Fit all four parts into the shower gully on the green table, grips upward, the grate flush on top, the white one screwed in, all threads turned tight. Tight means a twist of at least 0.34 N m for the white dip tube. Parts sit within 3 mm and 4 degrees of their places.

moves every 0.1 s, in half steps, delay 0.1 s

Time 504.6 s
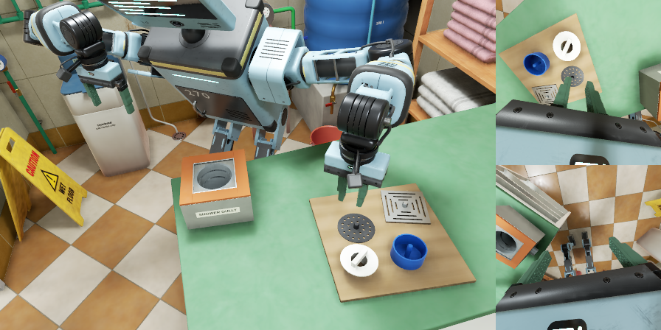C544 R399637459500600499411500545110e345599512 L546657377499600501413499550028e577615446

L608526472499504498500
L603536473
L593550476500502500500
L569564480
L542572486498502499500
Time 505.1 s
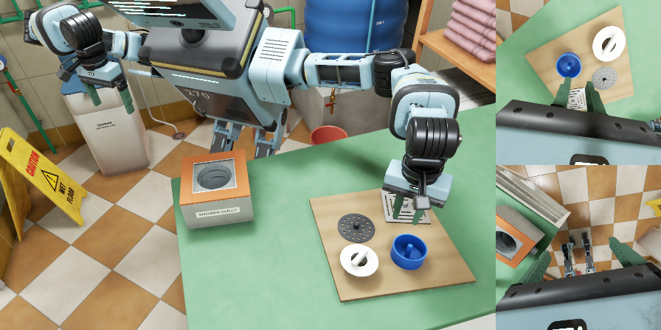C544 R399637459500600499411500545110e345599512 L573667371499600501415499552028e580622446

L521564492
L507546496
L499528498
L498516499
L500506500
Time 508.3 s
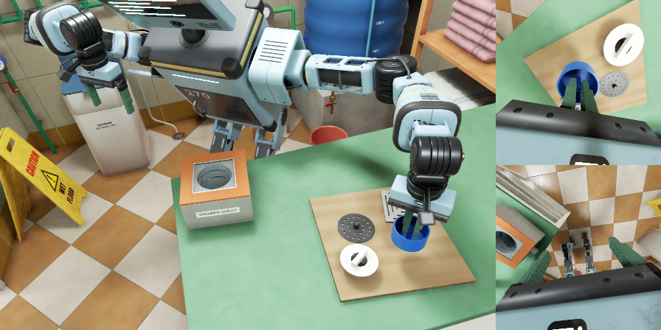C544 R399637459500600499411500545110e345599512 L571673372500600499415500553010e583627448

L405480547500504500500
L403486548
L403486548501504502500
L403486546
L401486547502504501500
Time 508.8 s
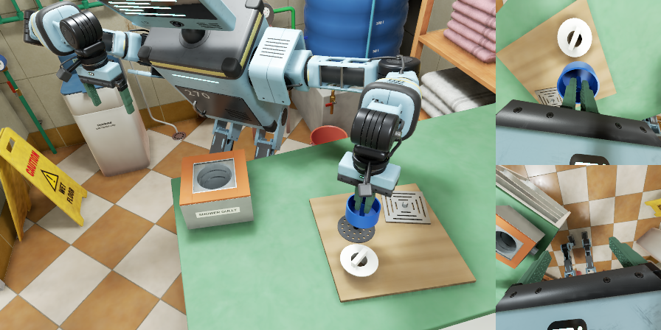C544 R399637459500600499411500545110e346599512 L549667383501600499417501555010e584627450

L400486549502504501500
L401486549501504502500
L401486547
L401486547501504502500
L400488549e459450478
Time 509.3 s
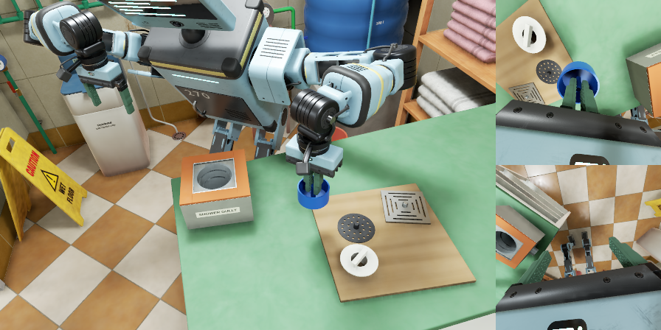C544 R399637459500600499411500545110e346599512 L523663395501600499418501558010e579617447

L398490550502504501500
L399492547502504501500
L399494547501504502500
L400498549
L400502549501504502500
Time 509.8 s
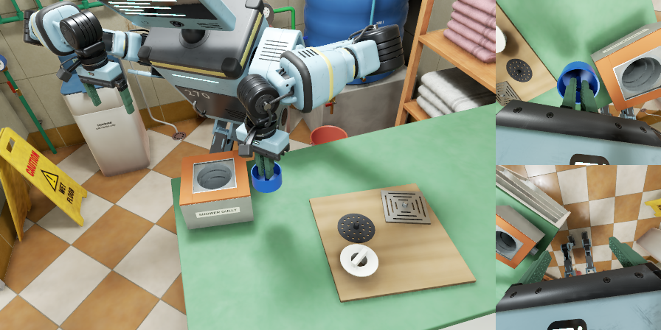C544 R399637459500600499411500545110e346599512 L494660409501600499421501561010e562600441

L399502547
L401502547502504501500e419464479
L411508544
L425516536501502504500e436490479
L448522523501502504500e459512474
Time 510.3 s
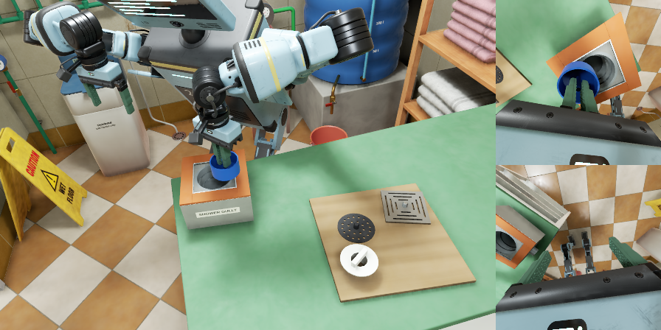C544 R399637459500600499411500545110e346599512 L472660420501600500422501563010e545591437

L472528512e479528471
L489522505e494526479
L496512501e501518487
L500506500e500512494
hold
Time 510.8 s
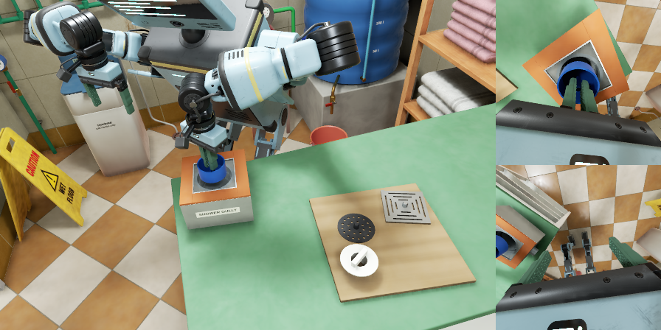C544 R399637459500600499411500545110e345599512 L464666424500600500423500564010e540596431

hold
L500500500
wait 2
L500518506
L499536511
L498552509
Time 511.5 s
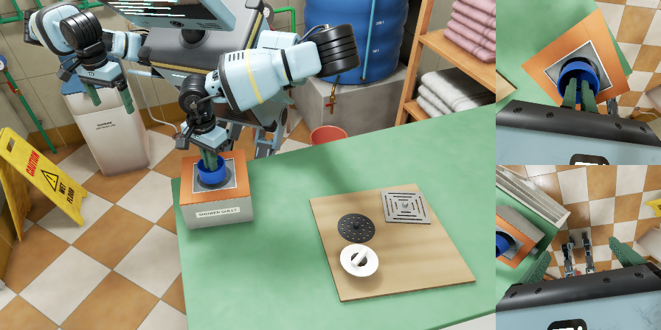C544 R399637459500600499411500545110e346599512 L464669425500600500423500563010e539597430

L499556502
L500552500
L500540500e494518487
L500536500e497530482
L500534500e501536481
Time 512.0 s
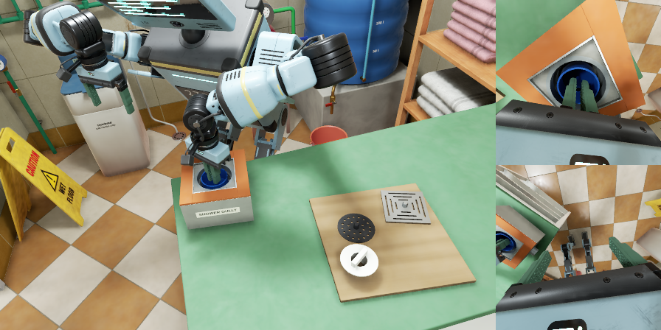C544 R399637459500600499411500545110e346599512 L464681425500600500423500564010e537602426

L500536500e498530484
L500534500
L500532500
L500528500
L500516500
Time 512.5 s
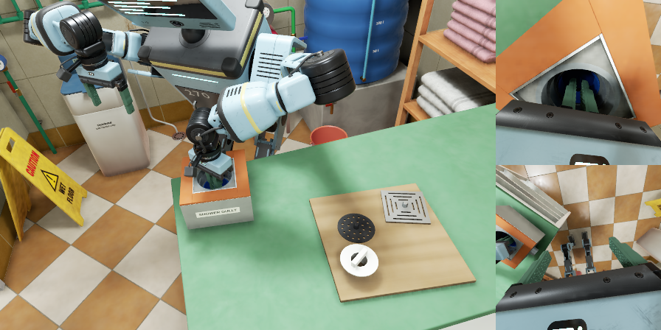C544 R399637459500600499411500545110e345599512 L464690425500600500423500563010e536608423

L500506500
hold
hold
L500502500500500500518
hold
hold
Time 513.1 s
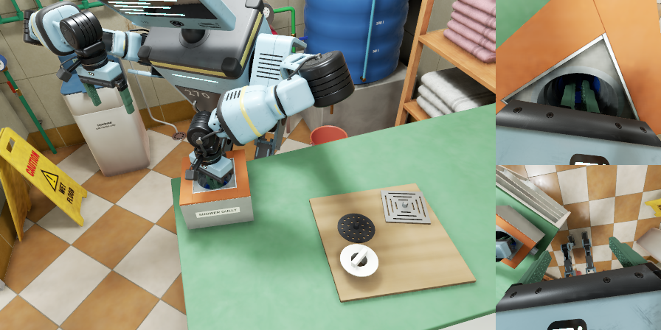C544 R399637459500600499411500545110e345599512 L464692425500600500423500564027e536608423

hold
L500486500
L500464500
L500434500500502500506
L502408499500504500500
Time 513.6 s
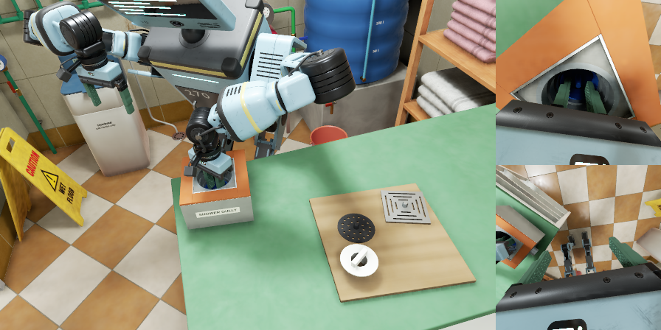C544 R399637459500600499411500545110e345599512 L464684425500600500423500564033e537605425

L518408489e534476524
L545428467500504500500e556498522
L571458449e572518519
L586484436499504498500e576532518
L589500433499504498500
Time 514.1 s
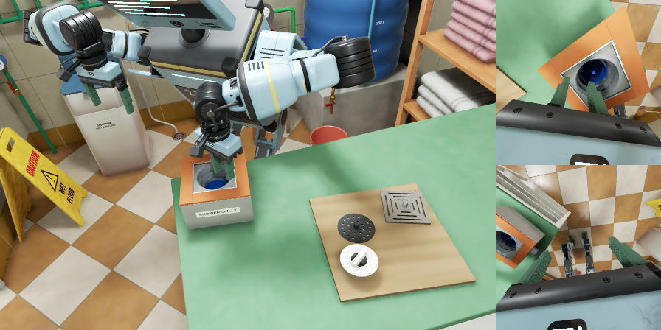C544 R399637459500600499411500545110e345599512 L477669416499600500426500567034e553605431

L591504433
L591504433499502498500
L591506433499504498500
L591506431
L591504431500504500500e538538516
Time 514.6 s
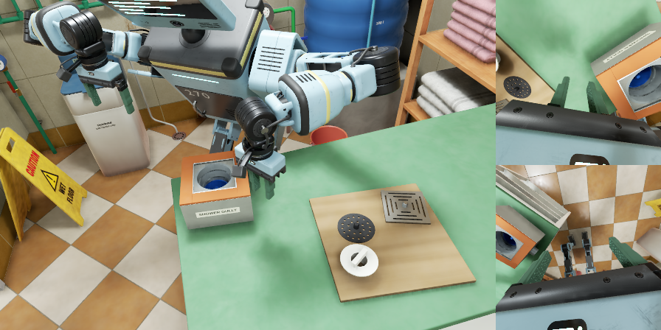C544 R399637459500600499411500545110e345599512 L499670399500600500428499569034e566613435

L589506433
L591508433499504498500
L591506433
L589506431498502499500
L587506434498504499500
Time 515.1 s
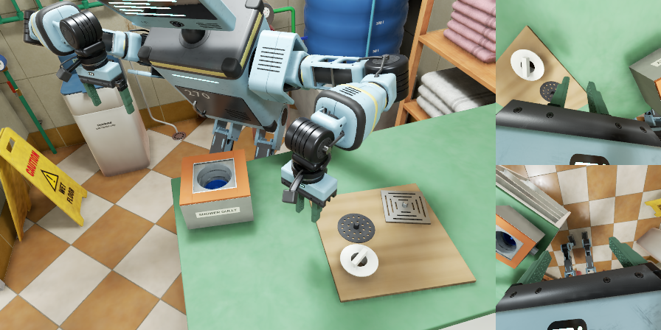C544 R399637459500600499411500545110e345599512 L524671381499600501430499571034e574621439

L589508433499504498500
L582512437
L570524445500502500500
L551532459
L526536476498502499500
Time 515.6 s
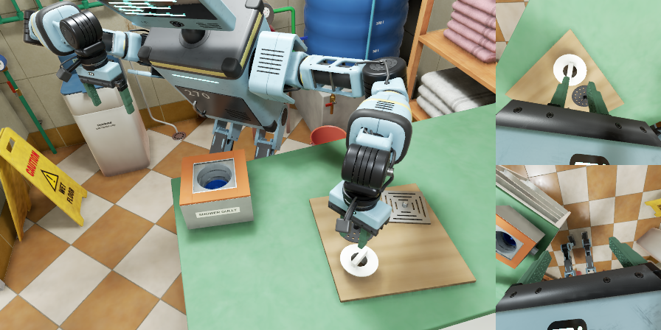C544 R399637459500600499411500545110e345599512 L546677365499600501432499573034e572623437

L509532489
L501522498
L500512500
hold
L500502500
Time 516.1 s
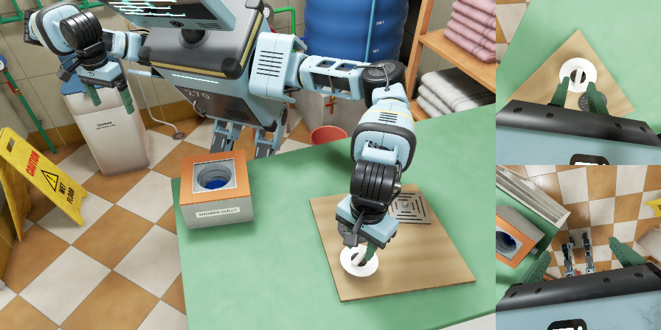C544 R399637459500600499411500545110e345599512 L548682364500600500432500573034e572624437

hold
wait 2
L500516500500494500500
L500532500500488500500
L500538500
L500530500
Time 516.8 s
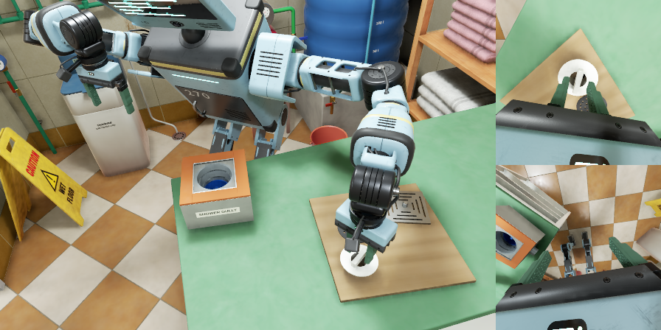C544 R399637459500600499411500545110e345599512 L547687364500600500428500570034e572626436

L500518500
hold
hold
L500500500500500500466
hold
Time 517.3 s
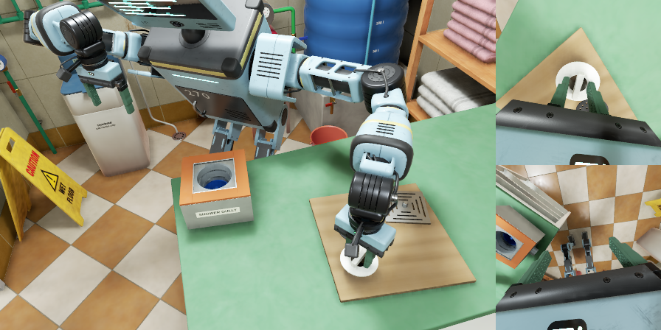C544 R399637459500600499411500545110e345599512 L547690364500600500428500570028e572626436

hold
hold
hold
hold
L500476500e502502501
L497452503
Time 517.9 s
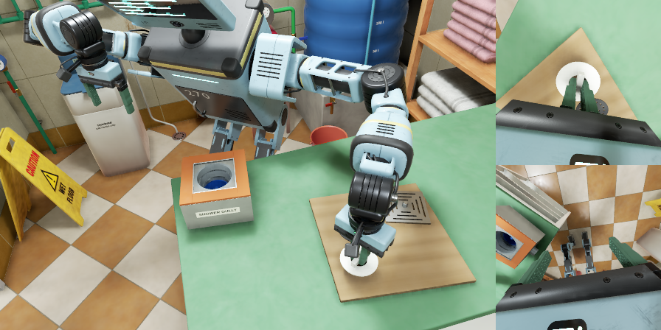C544 R399637459500600499411500545110e345599512 L548689364500600500428500570010e572626436

L476432519500496500500
L454426536500492500500
L431436551500488500500
L419454560500486500500
L413462566502486501500
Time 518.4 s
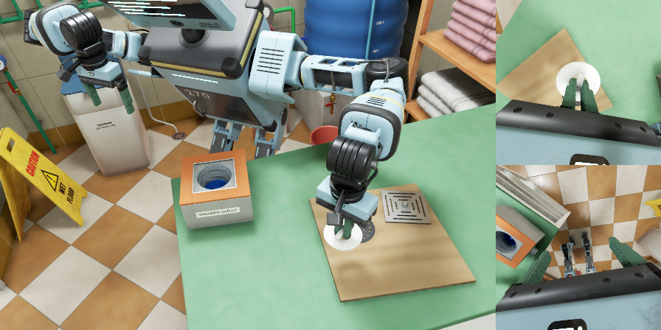C544 R399637459500600499411500545110e345599512 L536673372500600499424501565010e574623439

L411464567502486501500
L410464565501486502500
L411466567500486500500
L411468567502486501500e476472490
L411470567502486501500e471470487
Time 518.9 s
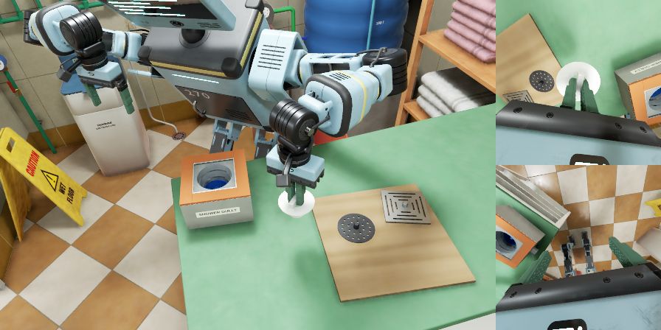C544 R399637459500600499411500545110e345599512 L510662391500600500415500553010e570615439

L411478567501486502500e465466487
L407484568501486502500e458462485
L405492568501486502500
L405496568501486502500
L405500568501486502500
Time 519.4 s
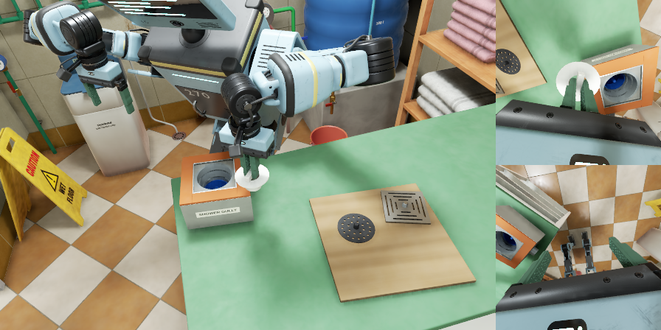C544 R399637459500600499411500545110e346599512 L488658408500600500409500543010e562607435

L407500568501486502500
L415506561501486502500
L425510552502486501500e436476487
L448518536
L472524520
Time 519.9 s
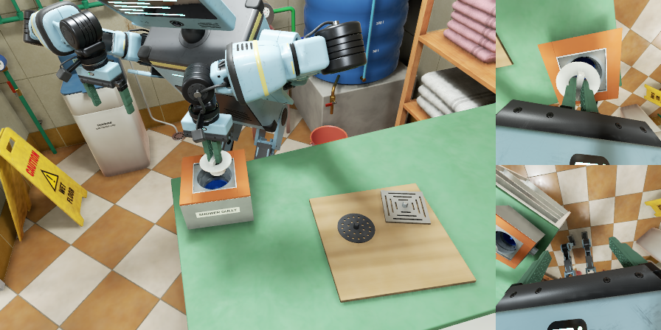C544 R399637460500600499411500545110e345599512 L466660424500600500405500531010e544596432

L490522507
L497516503
L500508500
L500504500
L499502498
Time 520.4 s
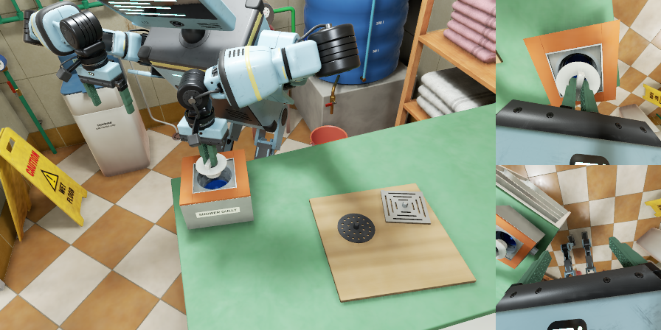C544 R399637459500600499411500545110e345599512 L464664425500600501405500531010e540596431

hold
hold
L500500500
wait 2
L502522499
L502544499
L500560500
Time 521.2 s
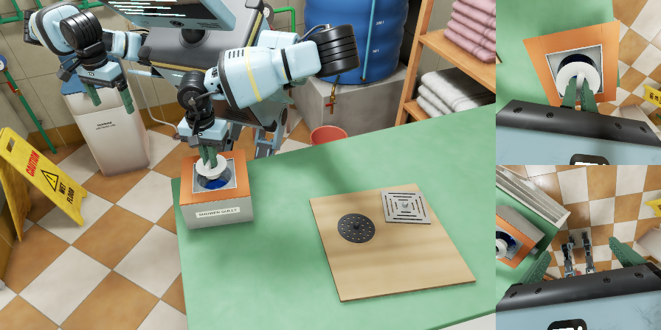C544 R399637459500600499411500545110e345599512 L464666425500600500405500531010e540597430

L500560500
L500550500
L500536500
L500528500
L500524500
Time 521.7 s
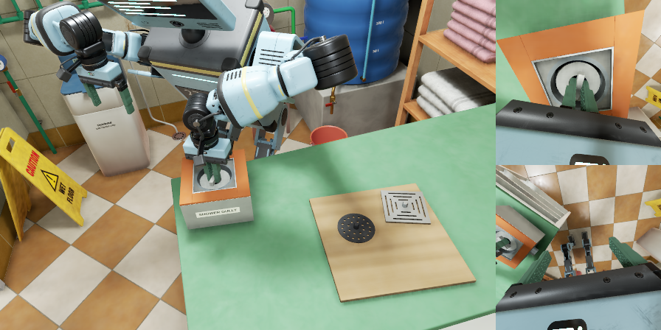C544 R399637459500600499411500545110e345599512 L464680425500600501405500531010e537601427

L500524500
L500522500e495516491
L500514500
hold
hold
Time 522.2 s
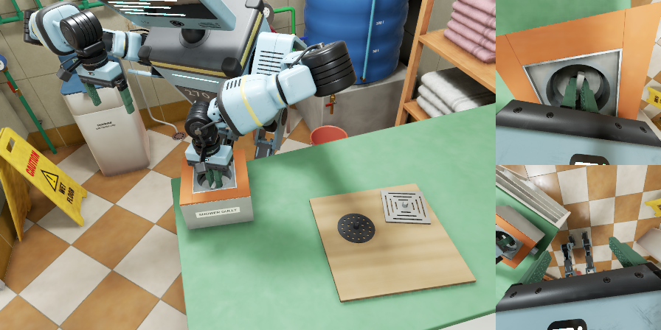C544 R399637460500600499411500545110e345599512 L464684425500600500405500531010e537603425

L500506500498524501500
L500506500498550501500
L500506500500574500500
L500506500499592498500
L499506498498602499500e504522491
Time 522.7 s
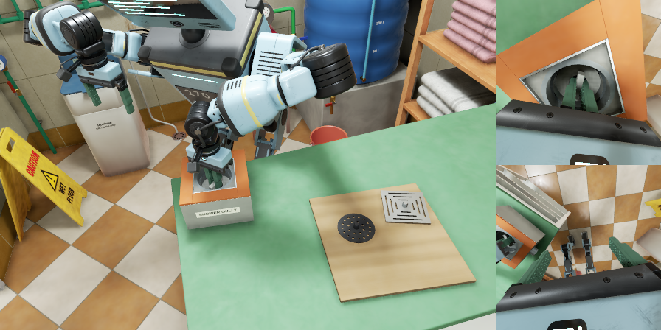C544 R399637460500600499411500545110e345599512 L464685425500600501425499566010e537605425

L499506498498602499500
L499506498499604498500
L501506498498604499500
L501506498498604499500e504520493
L501506496498604499500
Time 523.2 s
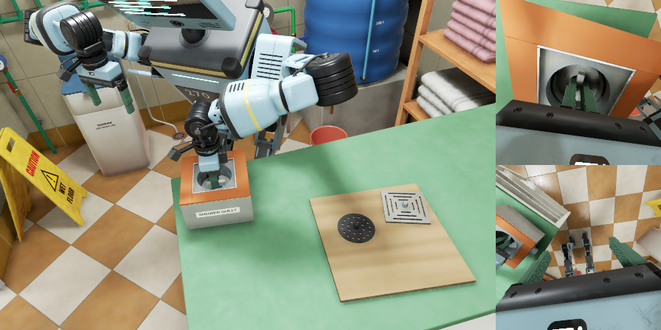C544 R399637460500600499411500545110e345599512 L464685426499600501509500600010e539610423

L501506496498604499500
L501506496498602499500
L501506496498602499500e498518494
L500506494498604499500
L500506494496604499500
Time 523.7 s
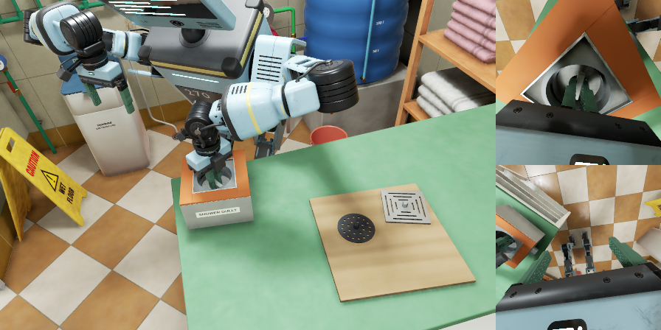C544 R399637460500600499411500545110e345599512 L464685426499600501581500559010e540613422

L500506494496604499500e501514496
L498506494496604499500
L498506492496604499500
L498506492496602499500e501512496
L496506493496602501500e501516496
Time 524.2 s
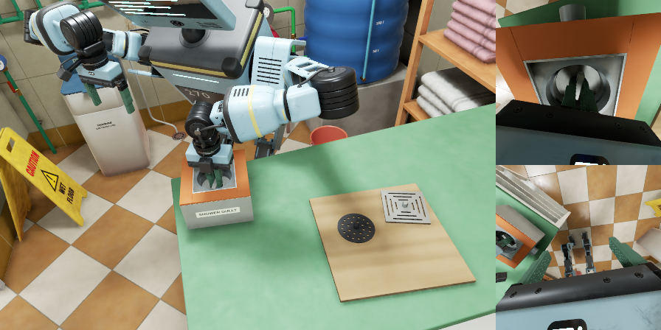C544 R399637460500600499411500545110e345599512 L465685426500600502592500461010e540616421

L496506493496604501500e499514496
L496506493496602501500e499514496
L496506495496586501500
L495506495498564501500
L495506495499536502500
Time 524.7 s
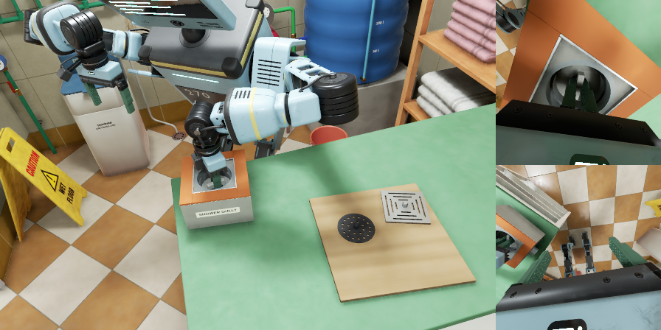C544 R399637460500600499411500545110e345599512 L465685426501600501536501407010e540619420

hold
hold
L495506495499502502522
hold
hold
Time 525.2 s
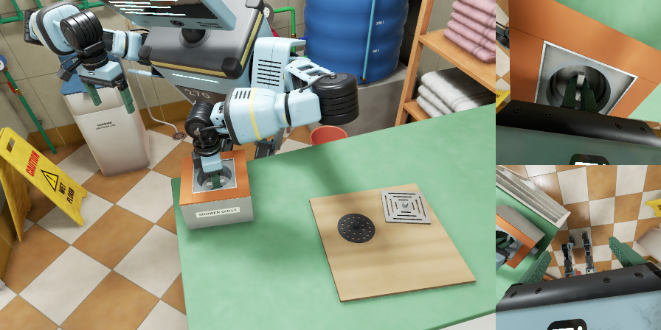C544 R399637460500600499411500545110e345599512 L465685425500600501520500402017e540619420

hold
L499498502498496501500
L499482502500482500500
L500468500500464500500
L500474500501434502500e502486506
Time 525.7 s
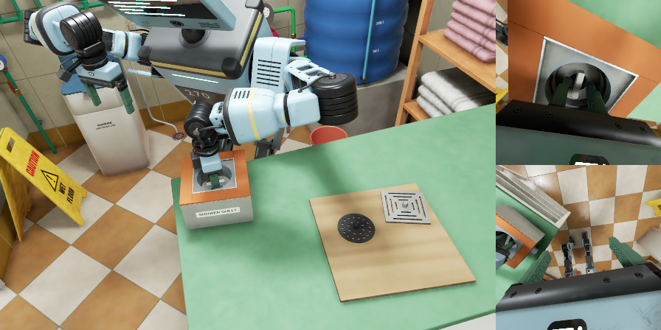C544 R399637459500600499411500545110e345599512 L464684425500600500526500403032e540618420

L500490500501406502500e501490504
L502498499501392502500e499490504
L500500500500390500500
L500500500500390500500
L500500500500390500500e497488503
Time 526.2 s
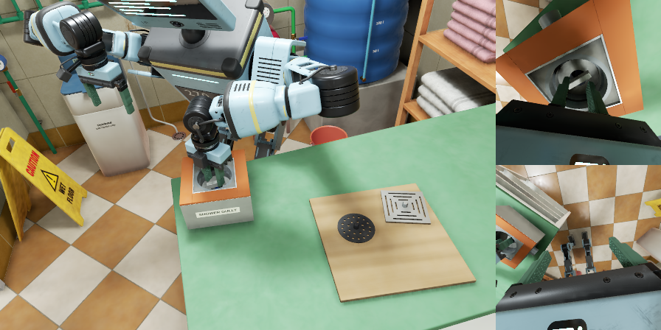C544 R399637459500600499411500545110e345599512 L464681425500600500588500453032e540614422

L500500500501390502500
L500500500501392502500
L500500500501390502500
L500500500500390500500e495488504
L500500500500390500500
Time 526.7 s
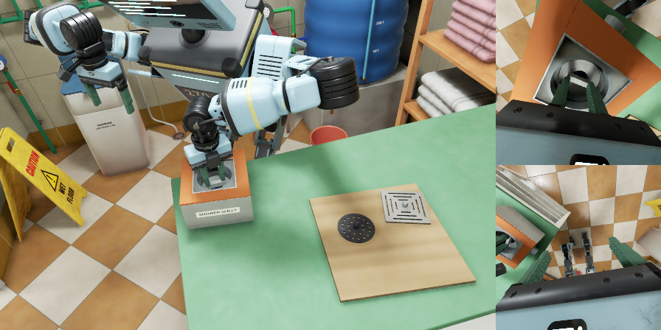C544 R399637459500600499411500545110e345599512 L464681425500600500581500559032e540609423

L500500500501390502500
L500500500501390502500
L500502500501394502500e495486505
L500516500500418500500
L500530500500448500500
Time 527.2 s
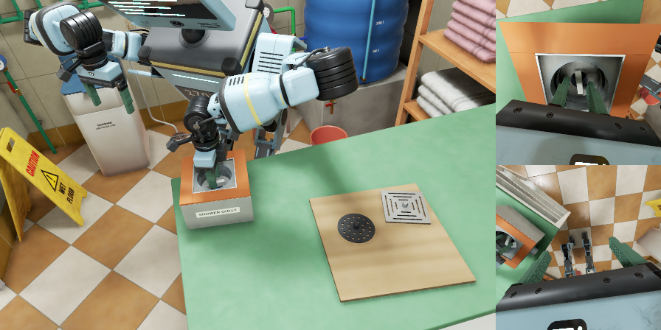C544 R399637460500600499411500545110e345599512 L464681425500600500496500600032e538606425

L500522500500476500500
L500508500
hold
L500500500500500500468
hold
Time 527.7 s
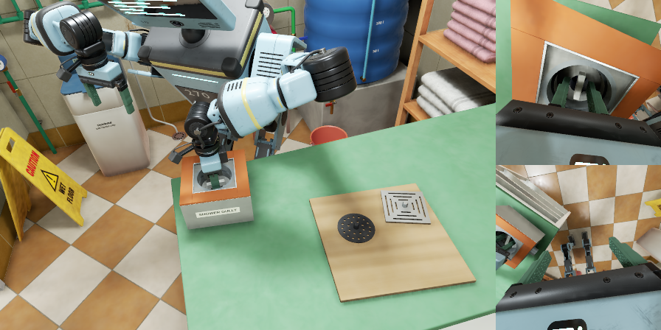C544 R399637459500600499411500545110e345599512 L464685425500600500480500598032e537606424

hold
hold
hold
hold
L501500498500504500500
L501500498500528500500
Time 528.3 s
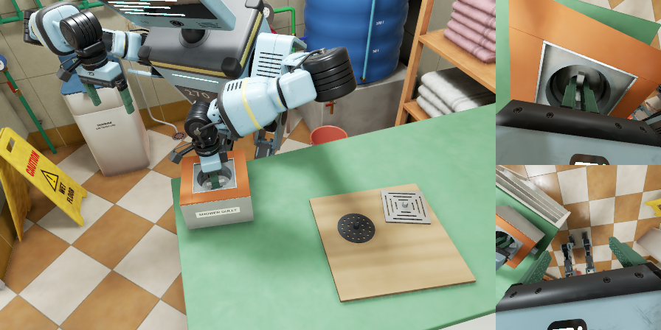C544 R399637460500600499411500545110e345599512 L464685425500600500479500598010e537606424

L501500498500554500500
L501502498500580500500e505516495
L501502496498600499500
L501502496498608499500e504520493
L501502496498608499500
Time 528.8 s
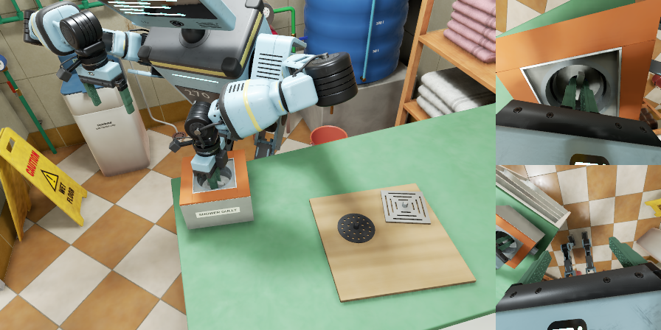C544 R399637460500600499411500545110e345599512 L464685426500600501552500586010e539610423

L501502496498608499500
L500502494498608499500e503516495
L500504494498610499500
L498504494498610499500
L498504494498610499500e500516494
